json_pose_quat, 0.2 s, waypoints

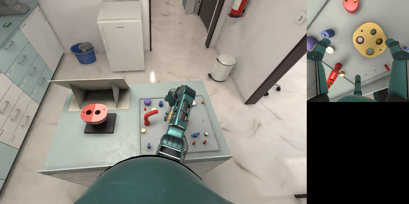R 572 -164 969, 0 2 -100, -93 -36 -1, 148, tips 0 -83 152, 72 41 152, -72 41 153. Base. Head -5 54. Camera 102 -6 1722, 58 -5 -81, -9 -100 0
{"arm": {"position": [0.572, -0.164, 0.969], "rotation": [0.007, -0.825, 0.565, 0.003], "gripper": 0.148, "thumb": [0.000, -0.083, 0.152], "index": [0.072, 0.041, 0.152], "middle": [-0.072, 0.041, 0.153]}, "base": [0.000, 0.000, 0.000], "head": [-0.086, 0.951]}

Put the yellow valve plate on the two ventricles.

{"arm": {"position": [0.560, -0.192, 0.935], "rotation": [0.002, -0.800, 0.600, 0.000], "thumb": [0.000, -0.082, 0.153], "index": [0.071, 0.042, 0.152], "middle": [-0.071, 0.042, 0.153]}, "head": [-0.083, 0.951]}
